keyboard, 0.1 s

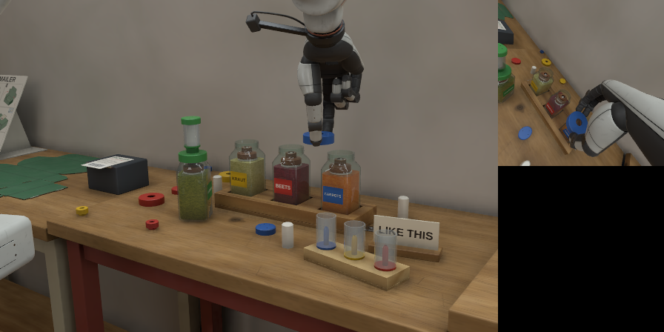R 125 199 1065, 0 100 1, 24 -1 97, 52, tips 21 31 176, 33 104 178, 9 104 177, -14 61 79, -31 60 72. Base. Camera 393, -1 24 97, 100 3 0

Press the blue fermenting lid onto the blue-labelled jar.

> d12 f5 w7 x15
